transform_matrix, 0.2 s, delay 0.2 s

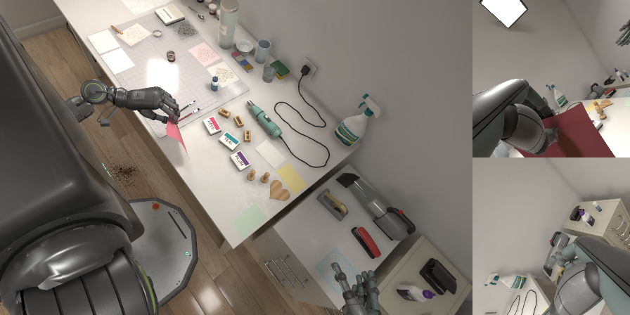R 492 -542 1060, 63 75 -20, 63 -65 -43, 114, tips 18 -13 147, 25 124 148, 5 125 149, -15 125 145, -33 123 122. L 379 165 976, 46 -41 -79, -68 42 -61, 0, tips 18 -49 146, 25 -65 148, 5 -64 148, -15 -61 145, -33 -64 130. Camera 172 -311 1752, 35 27 -90, 78 -61 12
right matrix: 0.454 0.626 0.635 0.492 -0.146 -0.650 0.746 -0.542 0.879 -0.431 -0.203 1.060; gripper: 0.114; thumb: 0.018 -0.013 0.147; index: 0.025 0.124 0.148; middle: 0.005 0.125 0.149; ring: -0.015 0.125 0.145; little: -0.033 0.123 0.122
left matrix: -0.578 -0.675 0.458 0.379 -0.811 0.418 -0.408 0.165 0.084 -0.608 -0.790 0.976; gripper: 0.000; thumb: 0.018 -0.049 0.146; index: 0.025 -0.065 0.148; middle: 0.005 -0.064 0.148; ring: -0.015 -0.061 0.145; little: -0.033 -0.064 0.130

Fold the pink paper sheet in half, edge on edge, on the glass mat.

right matrix: 0.453 0.626 0.635 0.492 -0.146 -0.651 0.745 -0.542 0.879 -0.430 -0.203 1.059
left matrix: -0.579 -0.675 0.457 0.378 -0.811 0.419 -0.408 0.165 0.084 -0.607 -0.790 0.976; thumb: 0.019 -0.052 0.145; index: 0.024 -0.063 0.148
